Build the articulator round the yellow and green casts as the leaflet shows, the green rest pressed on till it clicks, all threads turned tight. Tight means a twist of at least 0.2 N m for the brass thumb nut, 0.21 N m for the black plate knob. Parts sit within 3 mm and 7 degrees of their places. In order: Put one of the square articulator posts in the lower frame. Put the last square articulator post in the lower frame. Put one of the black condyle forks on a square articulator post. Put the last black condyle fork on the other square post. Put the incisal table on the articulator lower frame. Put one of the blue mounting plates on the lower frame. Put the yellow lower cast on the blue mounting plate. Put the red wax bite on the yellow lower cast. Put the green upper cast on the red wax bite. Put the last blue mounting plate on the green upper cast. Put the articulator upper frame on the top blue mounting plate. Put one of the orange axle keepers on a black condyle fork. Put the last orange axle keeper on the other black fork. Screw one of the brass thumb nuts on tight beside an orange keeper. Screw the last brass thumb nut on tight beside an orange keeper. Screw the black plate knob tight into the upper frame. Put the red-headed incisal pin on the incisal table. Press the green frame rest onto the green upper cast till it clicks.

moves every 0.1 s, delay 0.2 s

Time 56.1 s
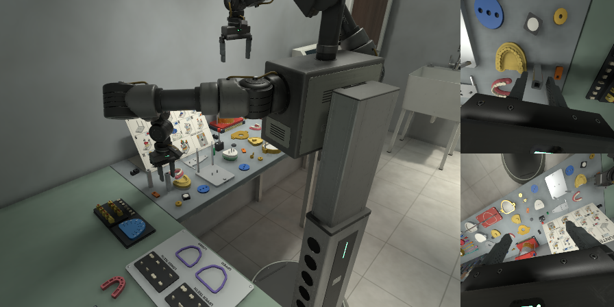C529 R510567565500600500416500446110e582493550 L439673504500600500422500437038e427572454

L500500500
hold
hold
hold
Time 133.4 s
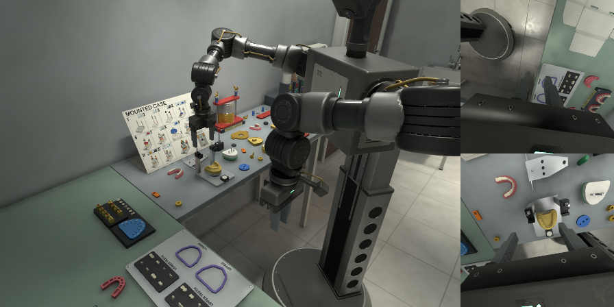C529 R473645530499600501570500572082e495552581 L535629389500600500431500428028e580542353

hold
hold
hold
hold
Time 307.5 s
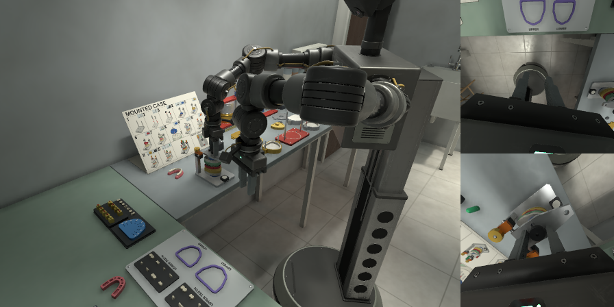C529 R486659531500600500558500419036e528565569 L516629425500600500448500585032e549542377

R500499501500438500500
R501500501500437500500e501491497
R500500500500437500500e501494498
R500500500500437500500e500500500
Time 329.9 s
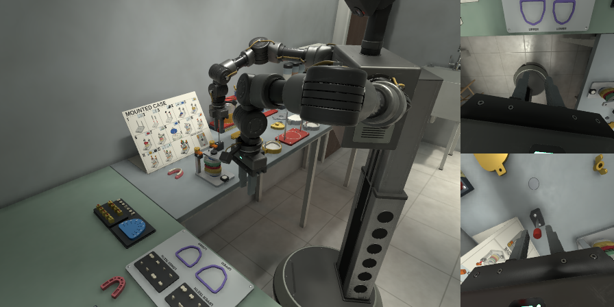C529 R489662593500600500557500418026e539567618 L516629425500600500448500585032e549542377

hold
hold
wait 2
R500491500
R500481499
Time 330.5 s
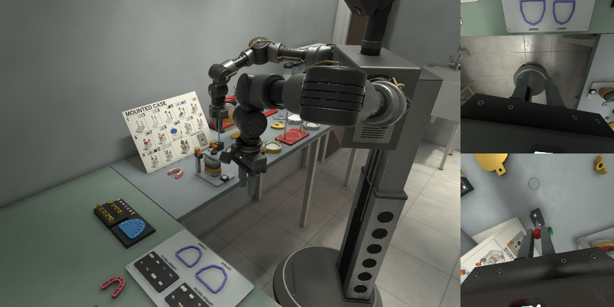C529 R489662593500600500557500418014e539567618 L516629425500600500448500585032e549542377

R500465496
R502457489500499500500
R503453472499495500500e499465489
R506457454500491499500e495461476
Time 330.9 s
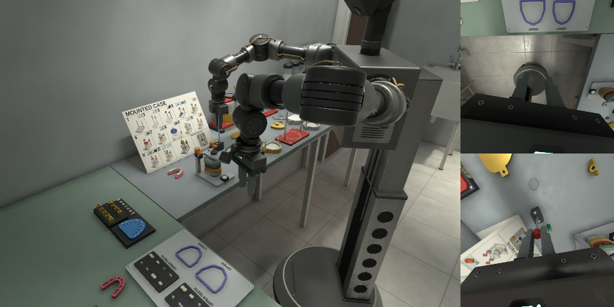C529 R489652592500600500558501418014e540561619 L516629425500600500448500585032e549542377

R507465439500489499500e490467465
R507470430500488499500e488473457
R507473426500488500500e489474452
R508474425500487500500e491474447
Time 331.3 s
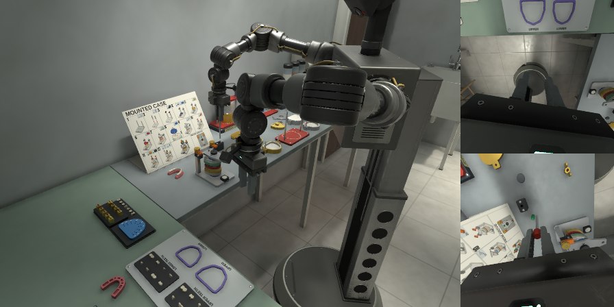C529 R492636568500600500569500428014e537548608 L516629425500600500448500585032e549542377

R509474426500487500500e493478446
R509474426499487500500e495481444
R508475427499487500500
R507480431500488500500
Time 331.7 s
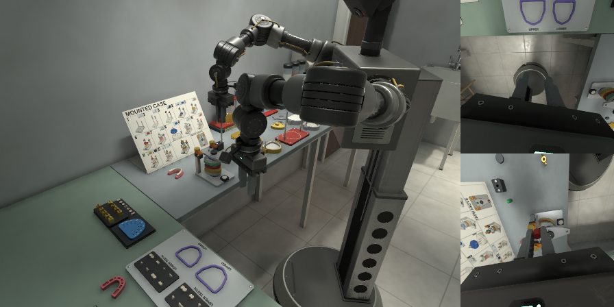C529 R495628544500600500579500439014e534540587 L516629425500600500448500585032e549542377

R506496444500490500500
R504513460500493500500
R502520479
R501517492
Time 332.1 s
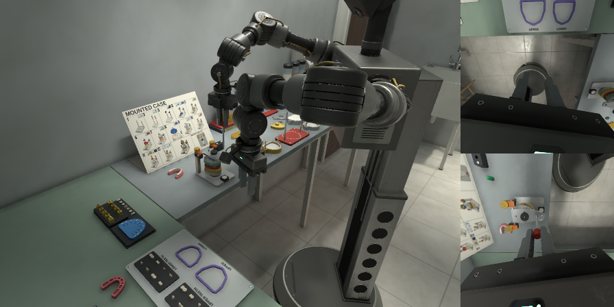C529 R497625521500600501587500450014e534539568 L516629424500600500448500585032e549542377

R500511500
R500507501
R500505500
hold
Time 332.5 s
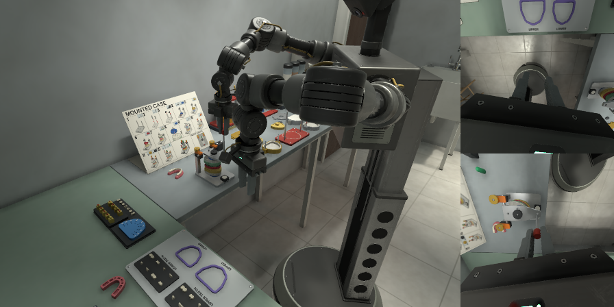C529 R497630519500600500587500451014e533542567 L516629425500600500448500586032e549542377

hold
R500500501
hold
R501500501
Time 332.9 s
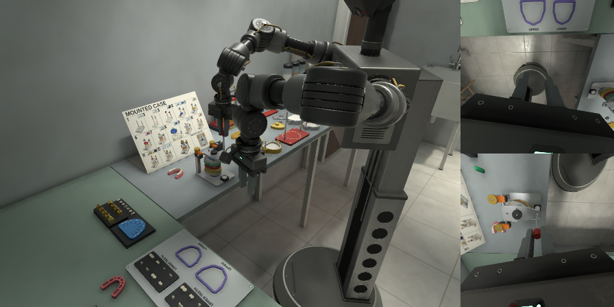C529 R497631519500600500587500451014e532543566 L516629425500600500448500585032e549542377

hold
hold
hold
R501502500
R502505501
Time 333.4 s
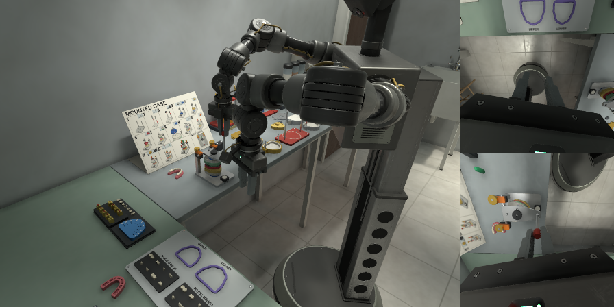C529 R497631519500600500587500451014e532543567 L516629425500600500448500585032e549542377

R502509501
R501511501
R500511500
R500510500
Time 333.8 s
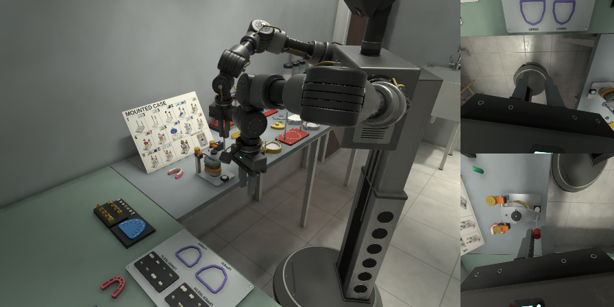C529 R498634519500600500587500451014e532545567 L516629425500600500448500585032e549542377

R500508500
hold
hold
hold
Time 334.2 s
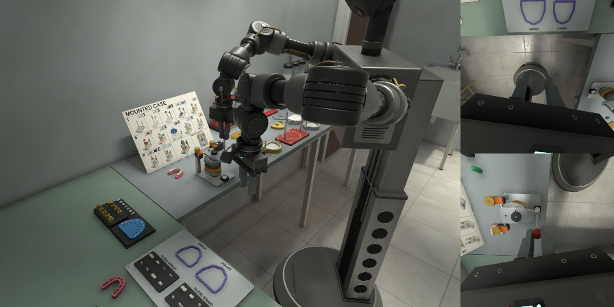C529 R498635519500600500587501451014e532546567 L517629425499600500448500585032e549542377

R500502501
R500497501
R500492501
R500489501
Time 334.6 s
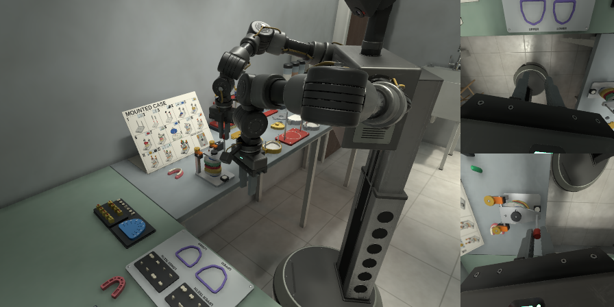C529 R498634519500600500587500451014e532545567 L516629425500600500448500585032e549542377

R501490500
hold
hold
hold
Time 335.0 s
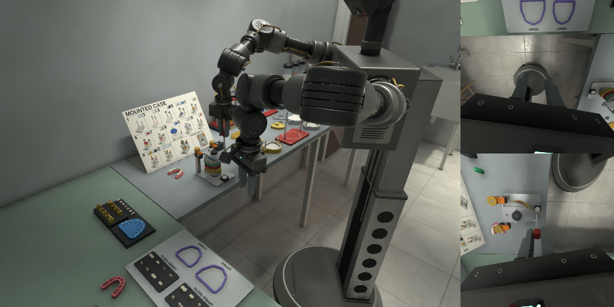C529 R498631519500600500587500451014e532543567 L516629425500600500448500585032e549542377

hold
R500502500
R500504500499500500500
R500508500
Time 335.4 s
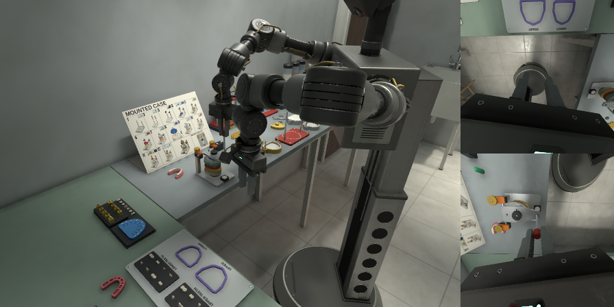C529 R498631519500600500587500451014e532543567 L516629425500600500448500585032e549542377

R500510500e499503500
R500512500
R500510500
R501507501
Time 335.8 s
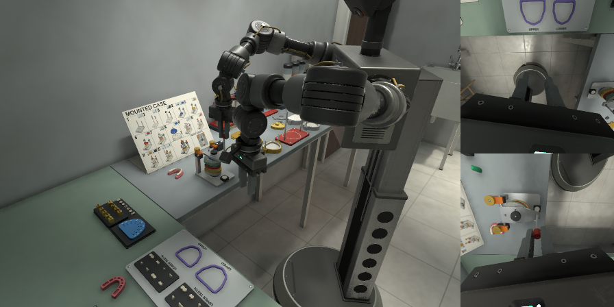C529 R498635519500600499587499451014e532545567 L516629425500600500448500585032e549542377

hold
hold
hold
R500508500
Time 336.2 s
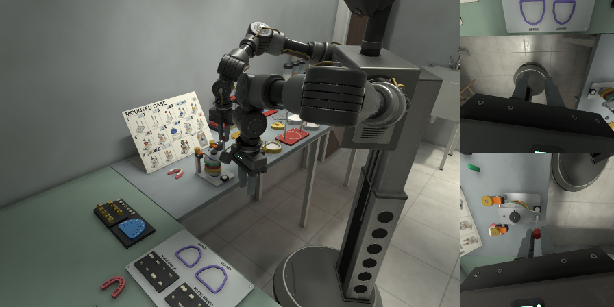C529 R498637519500600499587499451014e531546567 L516629425500600500448500585032e549542377

R500517500
R500529500
R500535500
R500538500
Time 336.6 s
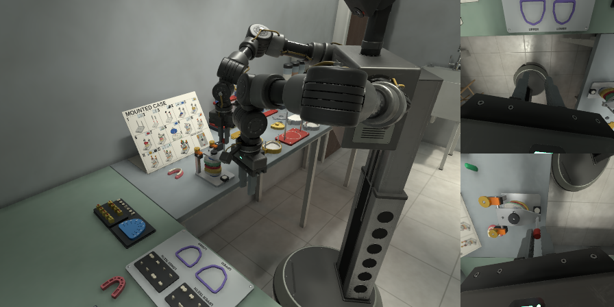C529 R498642519500600499587499451014e530550567 L516629425500600500448500585032e549542377

R500535500
R500526500
R501516500
R500507500
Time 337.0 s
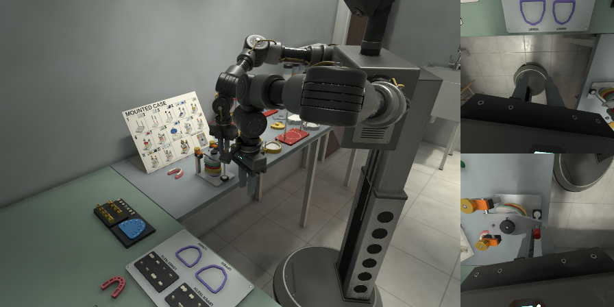C529 R498656519500600499587499451014e529560566 L516629425500600500448500586032e549542377

hold
hold
hold
R500501500500500500510
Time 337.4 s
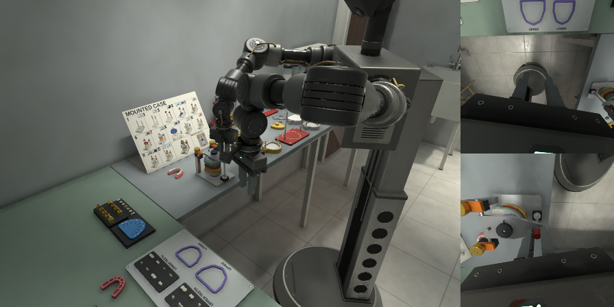C529 R498657519500600499587499451014e529561566 L516629425500600500448500585032e549542377

hold
hold
hold
hold
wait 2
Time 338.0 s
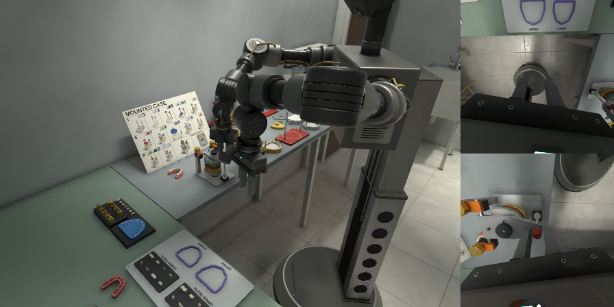C529 R498657519500600500587499451024e529561565 L516629425500600500448500585032e549542377

hold
R500492501
R501485503500501501500
R502476512500503501500
R505476525500507500510e502480525
R507489543500512500500e502488541
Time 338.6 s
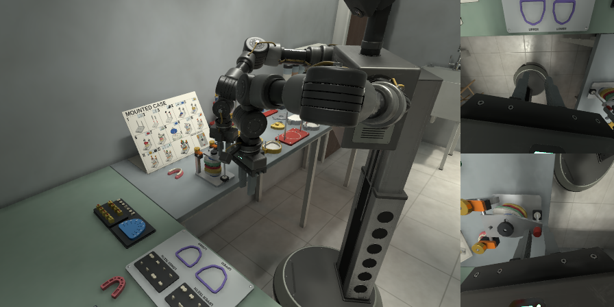C529 R498653520500600500586500449024e529558568 L516629425500600500448500585032e549542377

R509508558500517500500e503500555
R507523566500520500500
R501527567500521499500
R491528565500522499500
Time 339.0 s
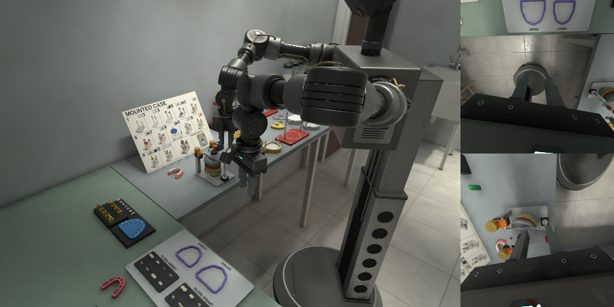C529 R500651536499600500577501436034e530556587 L516629425500600500448500585032e549542377

R482527563500521500500
R472526559500521500500
R466524555500519500500e503518513
R466524547500517500500
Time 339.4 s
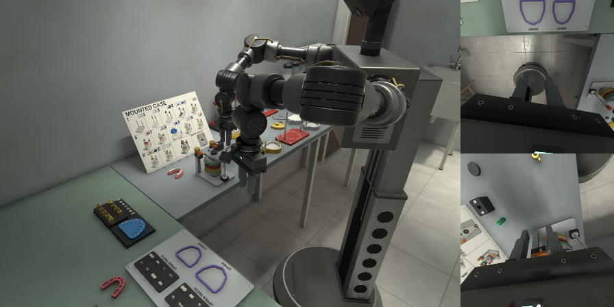C529 R496662561500600500556500417034e533565602 L516629425500600500448500585032e549542377

R471524537500514500500
R481521523500509501500
R489518513501505501500
R496510505
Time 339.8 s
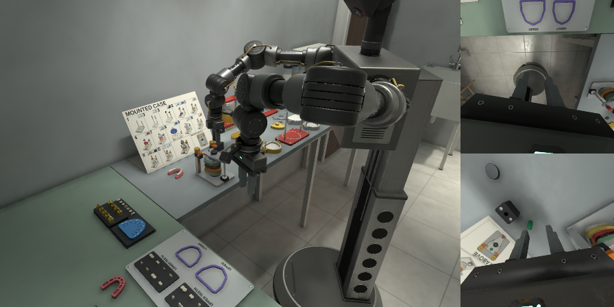C529 R484671578501600499537499407034e532573602 L516629425500600500448500585032e549542377

R499504501
hold
hold
R500510499
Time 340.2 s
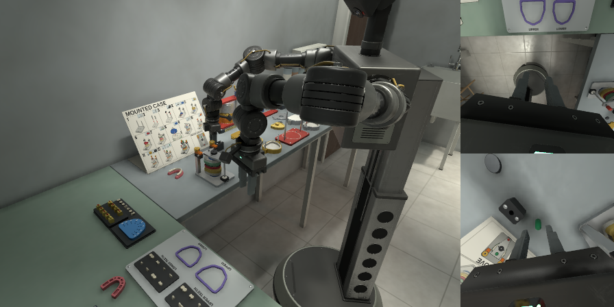C529 R483675580500600500535500406034e532575601 L516629425500600500448500585032e549542377

R500520499
R500526499
R500522499500501500500
R500513499
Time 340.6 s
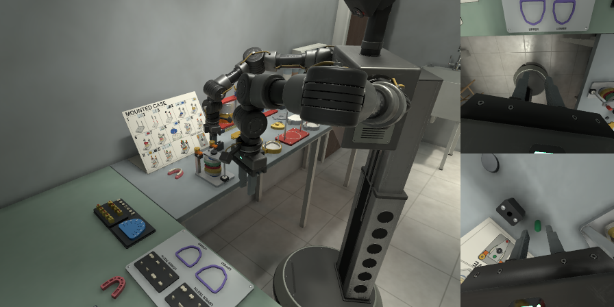C529 R483680580500600500535500406034e532579600 L516629425500600500448500585032e549542377

R500505500
hold
R501500500500500500466
hold
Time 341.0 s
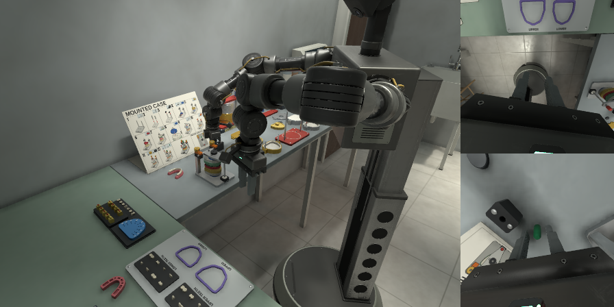C529 R482684579500600500534500406034e532582599 L516629425500600500448500586032e549542377

hold
hold
hold
hold
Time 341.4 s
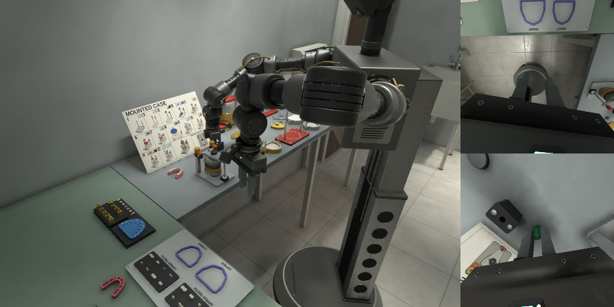C529 R482684579500600500534500406014e532582599 L516629425500600500448500585032e549542377

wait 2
R500493501
R500484500
R500471499
R500461497500499500500
R500452492500497500500e501464504
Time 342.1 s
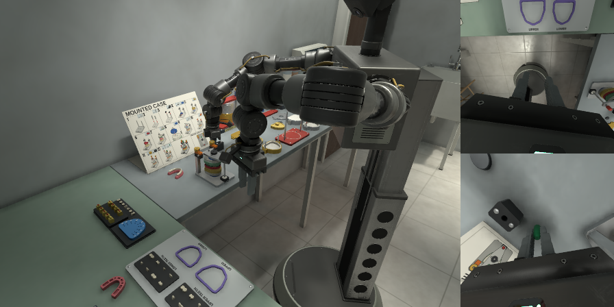C529 R482679579500600500534500406014e532578600 L516629425500600500448500585032e549542377

R499449484500494499500e498461497
R499447472500490499500e498460487
R498446461500486499500
R498449452500484500500
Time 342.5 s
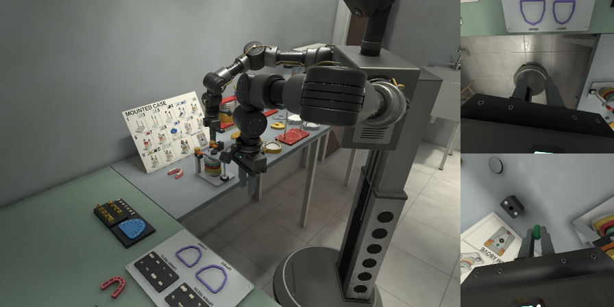C529 R482660574500600500540500409014e532565600 L516629425500600500448500586032e549542377

R497454446500483500500
R497469441500483500500
R496482438500483499500
R497502446500485499500
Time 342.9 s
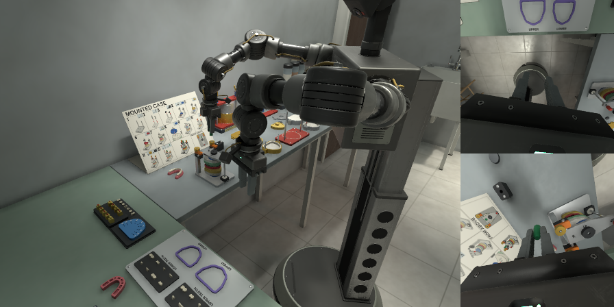C529 R481645557500600500557500418014e531554586 L516629425500600500448500585032e549542377

R497514457500489500500
R498518475500494501500
R499513490e499506489
R500508499
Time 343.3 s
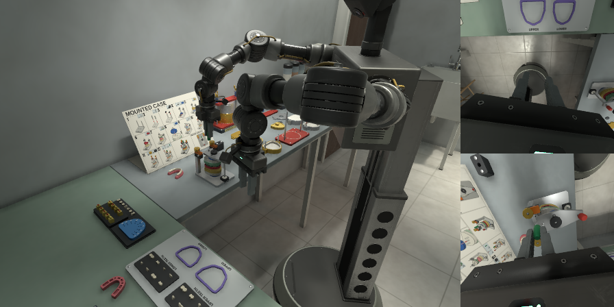C529 R480646537500600500571500430014e529557570 L516629424500600500448500585032e549542377

R501507501
R500505500
R500504500
hold
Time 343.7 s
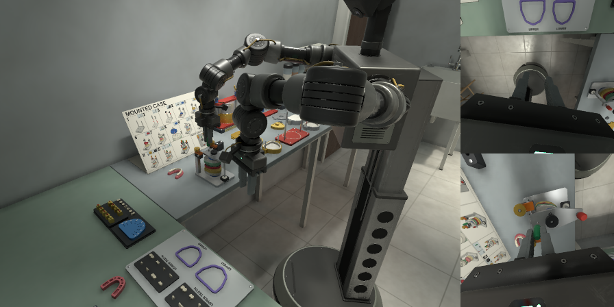C529 R480649537500600500571500430014e529558570 L516629425500600500448500586032e549542377

hold
hold
hold
hold
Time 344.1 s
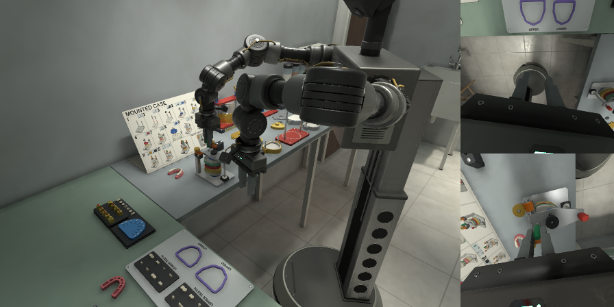C529 R480649537500600500571500430014e529558570 L516629425500600500448500585032e549542377

R500502500
R500505500500500499500
R500509500
R500510500
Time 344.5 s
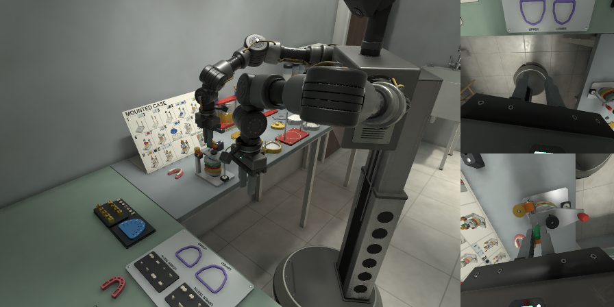C529 R480650537500600500571500430014e529559569 L516629425500600500448500585032e549542377

R500511500
R501510500
R501507500
hold
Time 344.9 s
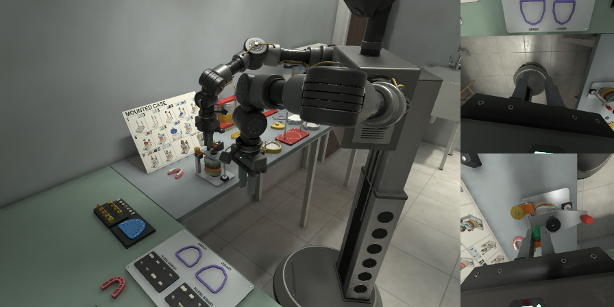C529 R480654536501600500571499430014e528562569 L516629425500600500448500585032e549542377

hold
R500503500
R500506500
R500508500
R500510500
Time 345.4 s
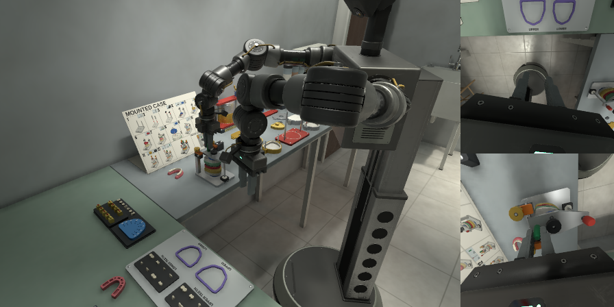C529 R480655536500600500571500430014e528563568 L516629425500600500448500585032e549542377

R500512500
R500514500
R500514500
R500515500
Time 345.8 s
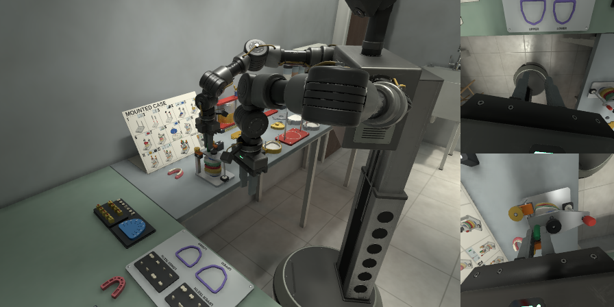C529 R480655536500600500571500430014e528563568 L517629425499600500448500586032e549542377

hold
hold
R501512500
R501509500
R500505500
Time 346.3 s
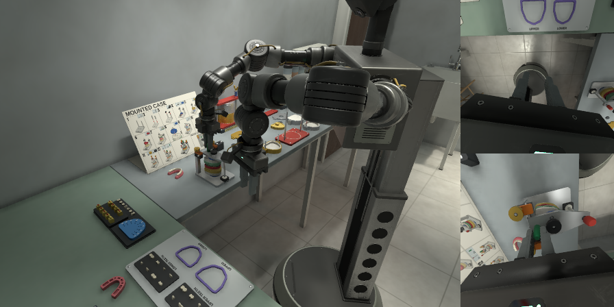C529 R480655536500600500571500430014e528563568 L517629425499600500448500586032e549542377

R500502500
R501500500
R501498500
R501497501
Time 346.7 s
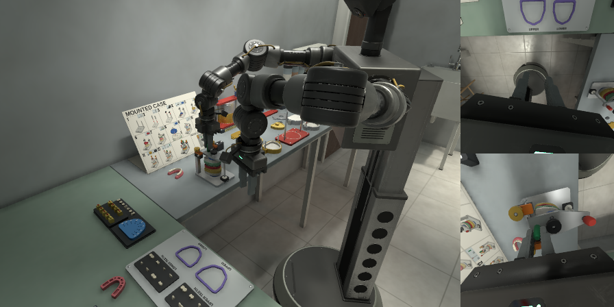C529 R480655536500600500571500430014e528563569 L516629425500600500448500585032e549542377

hold
R500497500
hold
hold
